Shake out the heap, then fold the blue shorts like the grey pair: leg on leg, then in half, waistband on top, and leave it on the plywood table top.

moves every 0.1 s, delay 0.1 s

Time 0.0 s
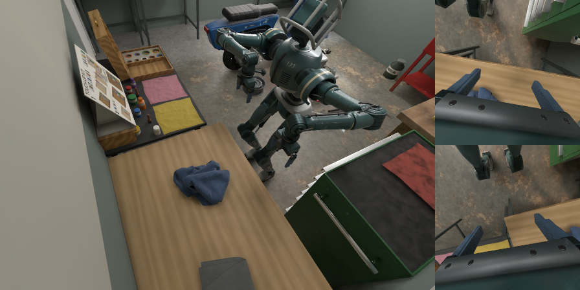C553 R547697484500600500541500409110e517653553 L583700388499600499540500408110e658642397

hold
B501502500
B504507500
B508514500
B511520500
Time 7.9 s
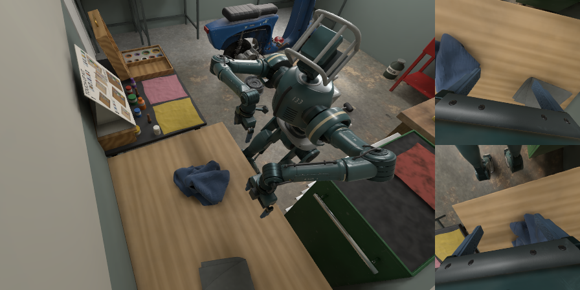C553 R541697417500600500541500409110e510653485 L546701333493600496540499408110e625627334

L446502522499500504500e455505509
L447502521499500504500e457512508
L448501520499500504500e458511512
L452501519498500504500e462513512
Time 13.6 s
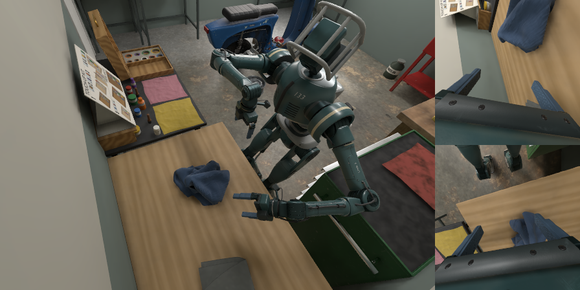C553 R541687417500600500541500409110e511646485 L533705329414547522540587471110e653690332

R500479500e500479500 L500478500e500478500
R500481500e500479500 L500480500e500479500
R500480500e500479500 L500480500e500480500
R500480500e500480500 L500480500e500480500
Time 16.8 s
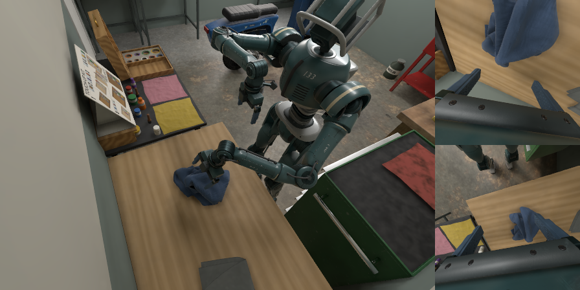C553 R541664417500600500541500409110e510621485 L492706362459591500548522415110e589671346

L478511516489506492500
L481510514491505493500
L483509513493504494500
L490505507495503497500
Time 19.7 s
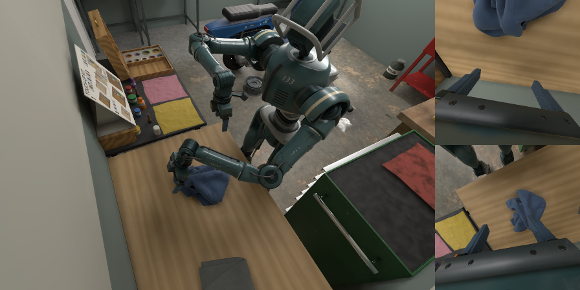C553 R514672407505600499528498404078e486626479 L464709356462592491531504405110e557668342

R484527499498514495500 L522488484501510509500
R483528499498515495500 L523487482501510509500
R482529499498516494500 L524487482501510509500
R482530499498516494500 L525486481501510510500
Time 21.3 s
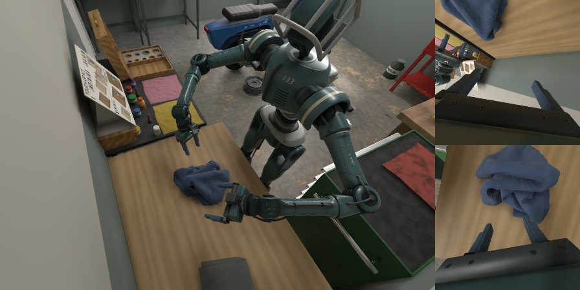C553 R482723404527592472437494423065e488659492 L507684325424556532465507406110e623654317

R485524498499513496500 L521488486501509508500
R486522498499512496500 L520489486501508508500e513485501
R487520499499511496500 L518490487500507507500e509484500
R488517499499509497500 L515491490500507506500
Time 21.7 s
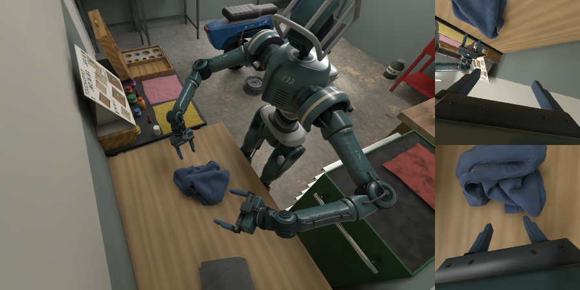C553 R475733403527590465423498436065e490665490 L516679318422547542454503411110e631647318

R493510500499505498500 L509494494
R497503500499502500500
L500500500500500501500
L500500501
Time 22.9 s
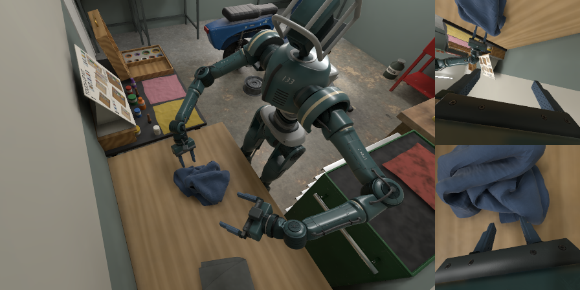C553 R479743396525590464419500442052e493670482 L521676316422542547448500415110e632644318

R503518495
R503517494
R501510496
hold
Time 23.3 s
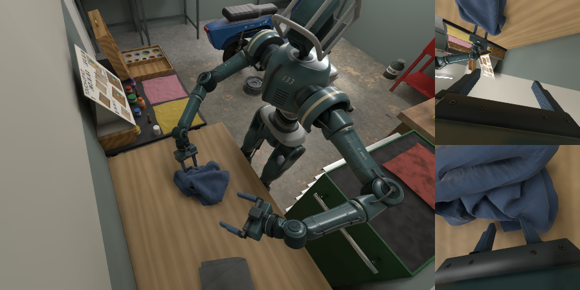C553 R481749392525590464419499442052e496673476 L521676316422542547448500415110e632644318

hold
R502505501
hold
hold
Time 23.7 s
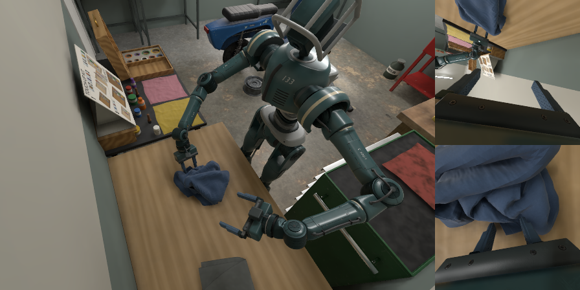C553 R481750392525590464419499442052e497673476 L521676316422542547448500415110e632644318

hold
hold
R499502501501500499492
R498502501501500499484
R497502501
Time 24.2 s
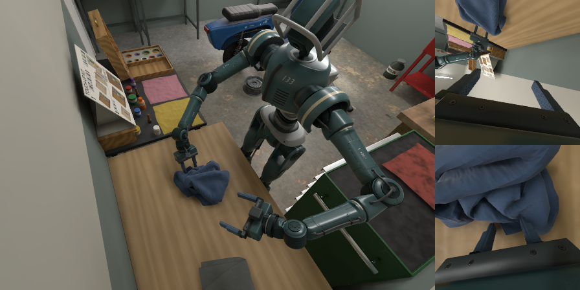C553 R480750392525590464419499442048e497673476 L521676316422542547448500415110e632644318

R497502501501500500485
R497501501
R497501500501500499490
R496501500501500499490
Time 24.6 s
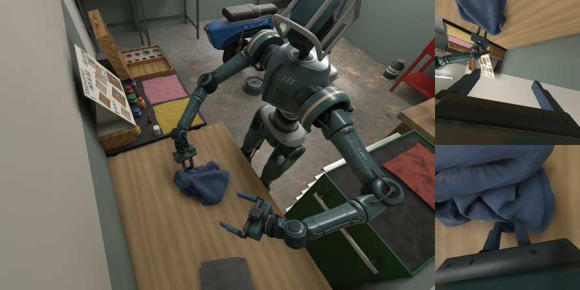C553 R479750391525590464419499442025e497673475 L521676316422542547448500415110e632644318

R496501500501500500492
R495501501
R496501501500500500494
R496500500500500500494
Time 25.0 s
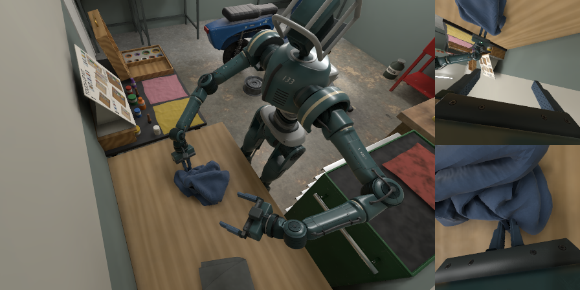C553 R478750391525590464419500442009e498673473 L521676316422542547448500415110e632644318

R496501499
hold
hold
hold
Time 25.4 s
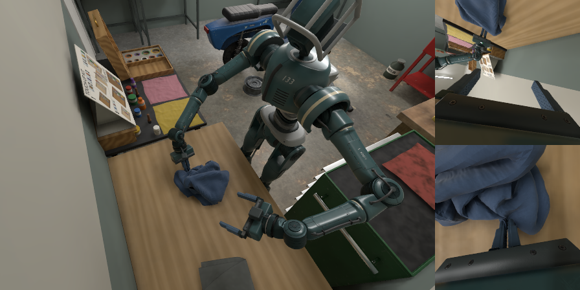C553 R477750391526590464419500442006e498673472 L521676316422542547448500415110e632644318

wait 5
R499493502
R499483502
R499476502
R500473502 L500500500
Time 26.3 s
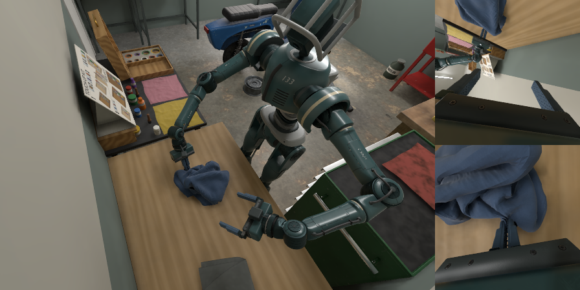C553 R477745391525590464419500442004e496671474 L520676316422542547448500415110e632644318

R500471502
R501469502
R501466501
R502465500500501499500
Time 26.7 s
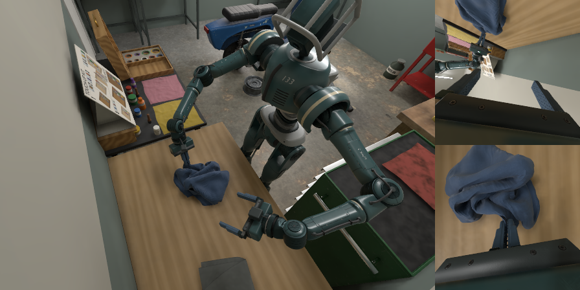C553 R477733392525590464419499442004e492666479 L521676316422542547448500415110e632644318

R504463500
R505462499499501499500
R506460497498502499500e492480508
R508459496499502499500
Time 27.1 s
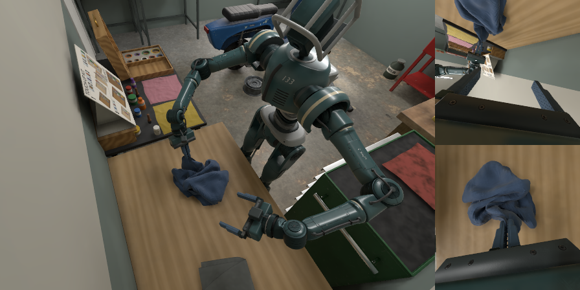C553 R478717392525590463418500443004e488659483 L521676316422542547448500415110e632644318

R510458495499502499500
R512457494499502499500
R513454493498503499500
R514454493498503499500
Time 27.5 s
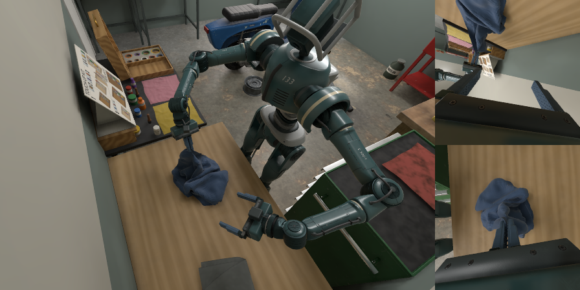C553 R483699390524589461416499446004e486650485 L521676316422542547448500415110e632644318

R515453493499502499500
R515453494499502499500
R515452494499502499500
R514451496499503498500
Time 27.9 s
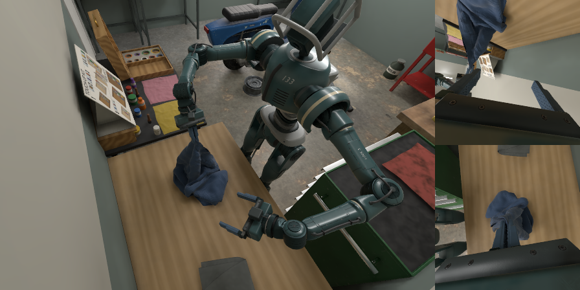C553 R489679387524588459414499449004e484641485 L521676316422542547448500415110e632644318

R513450498498503499500
R511450500498503499500
R509450502498503499500
R509450502497504498500
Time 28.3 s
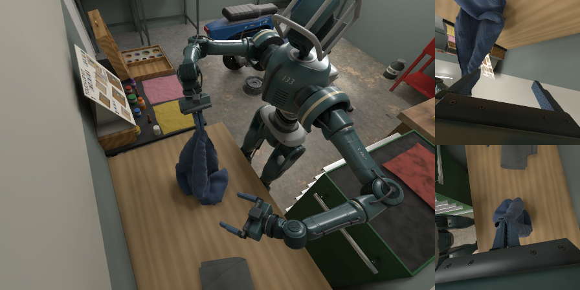C553 R494658387523587456412500453004e484632485 L521676316422542547448500415110e632644318

R508450502496504498500
R508449502496504499500
R508451502496505499500
R508453502497505498500
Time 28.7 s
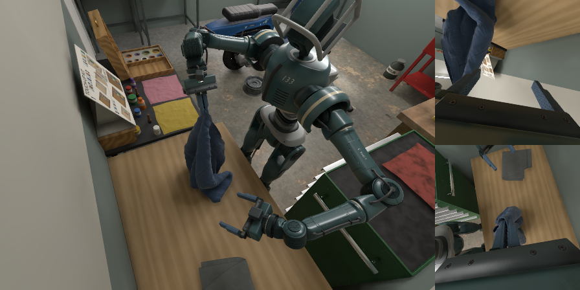C553 R498637388522584450409499458004e485622485 L520676316422542547448500415110e632644318

R507454503497504498500e506475501
R507453502497504499500
R506455502497504499500
R506457502496504499500
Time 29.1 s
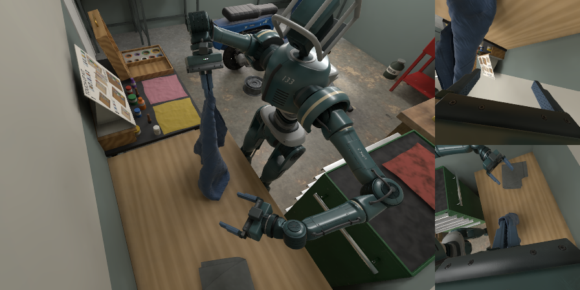C553 R501617389520581445407499464004e488612485 L520676316422542547448500415110e632644318

R506458502496504499500
R506459502497503499500
R506461502497503499500
R505464502497503499500
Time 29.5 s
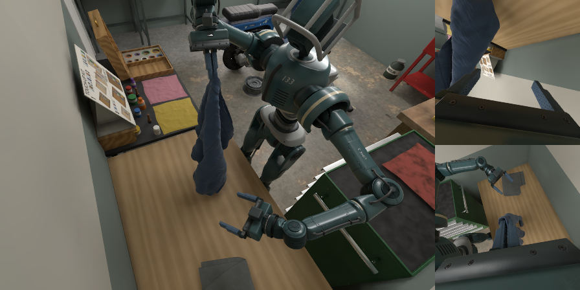C553 R504600390519578441405499469004e491603484 L521676316422542547448500415110e632644318

R505466501497503499500
R504467501498503499500
R505470501498503499500
R505471502498503499500
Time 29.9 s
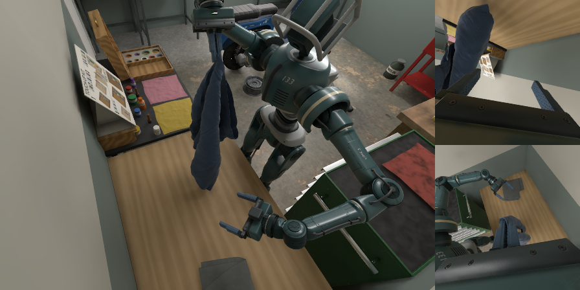C553 R506586390517576438404500473004e495596482 L520676316422542547448500415110e632644318

R504474502498503500500
R503478501498502500500
R501487501
hold
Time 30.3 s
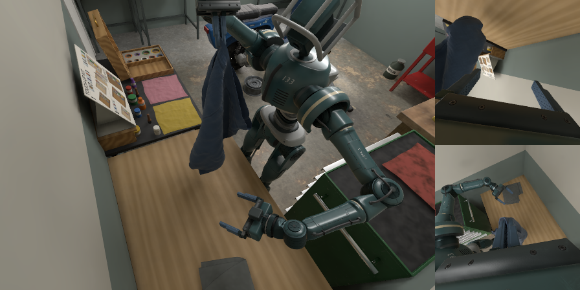C553 R507576391516575435403500476004e500590480 L521676316422542547448500415110e632644318

hold
hold
hold
hold
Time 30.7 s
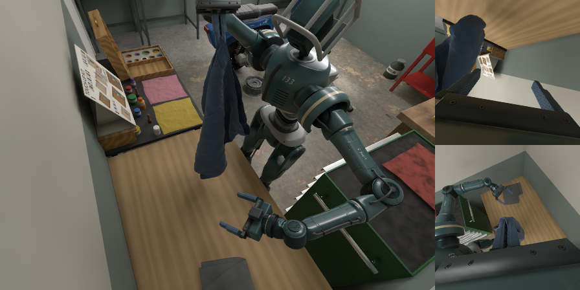C553 R507576391516575435403500476004e500589480 L520676316422542547448500415110e632644318

hold
hold
hold
hold
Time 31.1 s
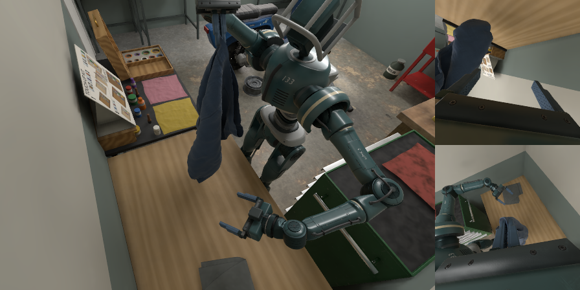C553 R507576391516575435403500476004e500589480 L520676316422542547448500415110e632644318

hold
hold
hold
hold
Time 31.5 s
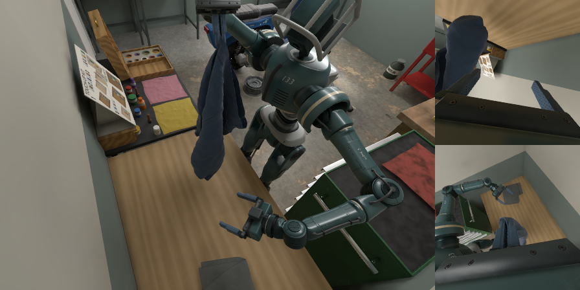C553 R507576391516575435403500476004e500589480 L520676316422542547448500415110e632644318

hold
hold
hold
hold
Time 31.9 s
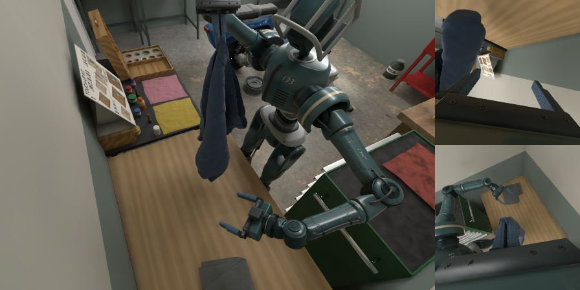C553 R507576391516575435403500476004e500589480 L520676316422542547448500415110e632644318

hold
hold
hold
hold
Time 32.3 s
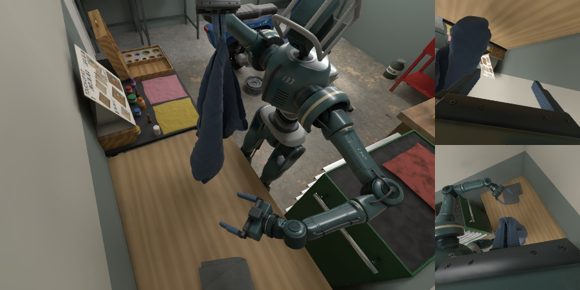C553 R507576391516575435403500476004e500589480 L520676316422542547448500415110e632644318

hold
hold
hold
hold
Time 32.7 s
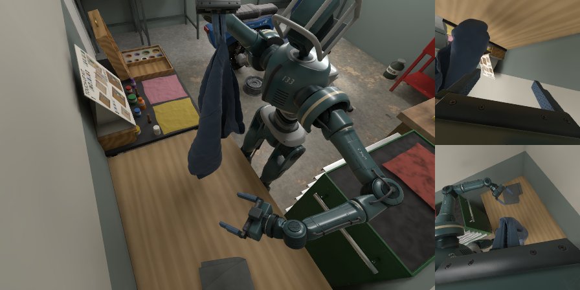C553 R507576391516575435403500476004e500589480 L520676316422542547448500415110e632644318

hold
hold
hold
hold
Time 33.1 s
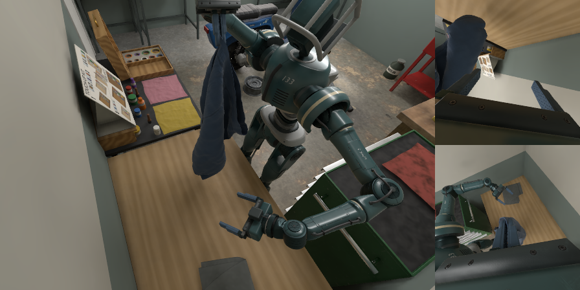C553 R507576391516575435403500476004e500589480 L521676316422542547448500415110e632644318

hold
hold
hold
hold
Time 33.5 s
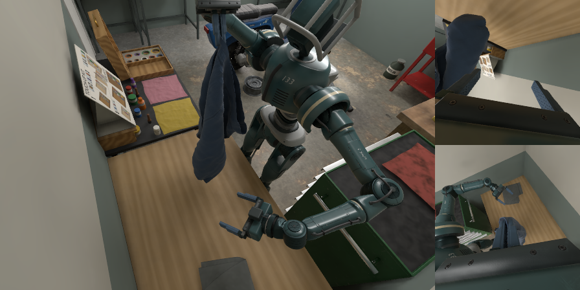C553 R507576391516575435403500476004e500589480 L520676316422542547448500415110e632644318

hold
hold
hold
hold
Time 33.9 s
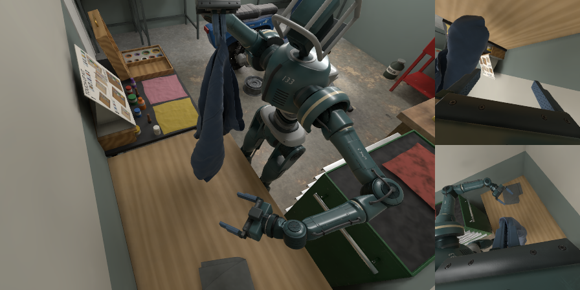C553 R507576391516575435403500476004e500589480 L520676316422542547448500415110e632644318

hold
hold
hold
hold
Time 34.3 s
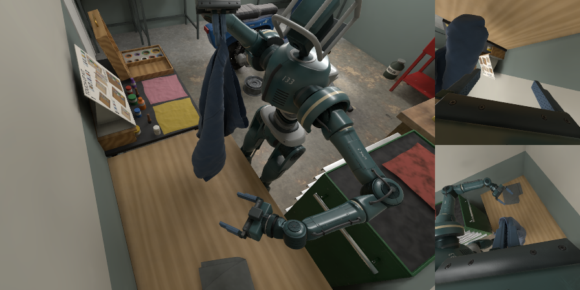C553 R507576391516575435403500476004e500589480 L520676316422542547448500415110e632644318

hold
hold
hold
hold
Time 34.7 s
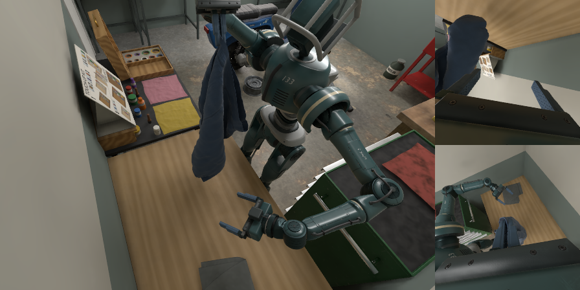C553 R507576391516575435403500476004e500589480 L520676316422542547448500415110e632644318

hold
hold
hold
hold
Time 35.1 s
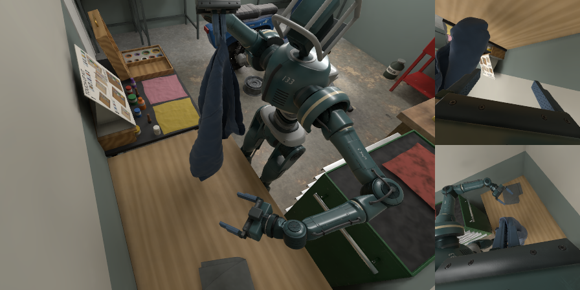C553 R507576391516575435403500476004e500589480 L520676316422542547448500415110e632644318

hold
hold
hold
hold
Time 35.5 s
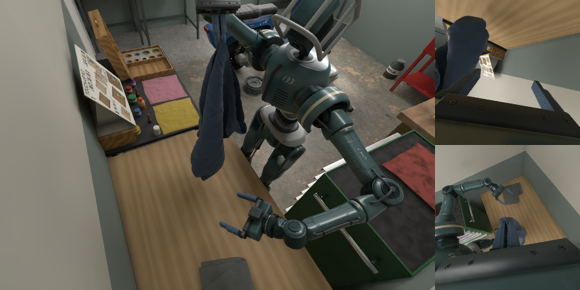C553 R507576391516575435403500476004e500589480 L520676316422542547448500415110e632644318

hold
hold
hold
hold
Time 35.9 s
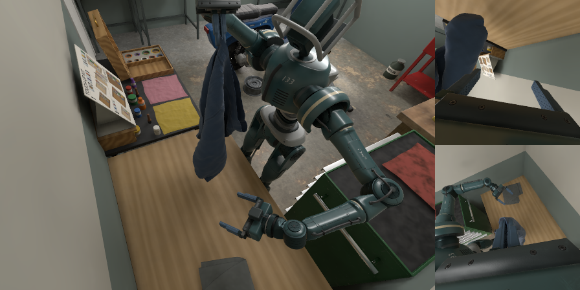C553 R507576391516575435403500476004e500589480 L520676316422542547448500415110e632644318

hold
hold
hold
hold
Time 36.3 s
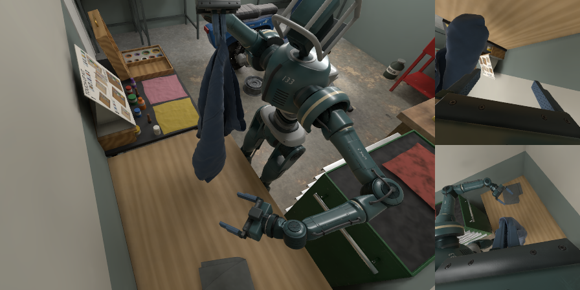C553 R507576391516575435403500476004e500589480 L520676316422542547448500415110e632644318

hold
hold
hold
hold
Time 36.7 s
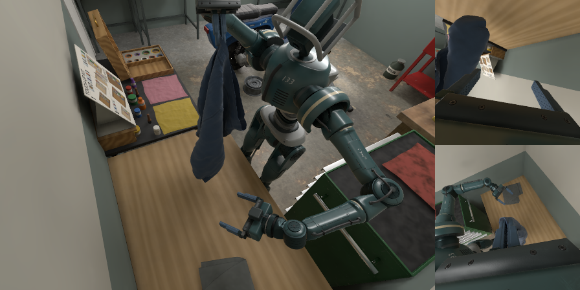C553 R507576391516575435403500476004e500589480 L520676316422542547448500415110e632644318

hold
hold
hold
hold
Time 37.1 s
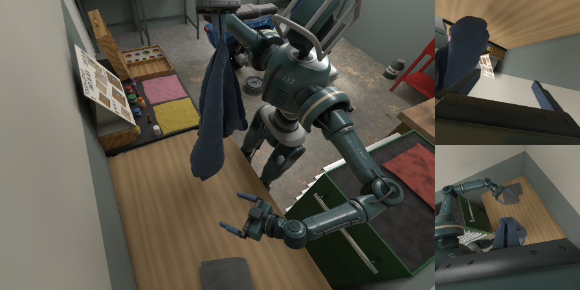C553 R507576391516575435403500476004e500589480 L520676316422542547448500415110e632644318

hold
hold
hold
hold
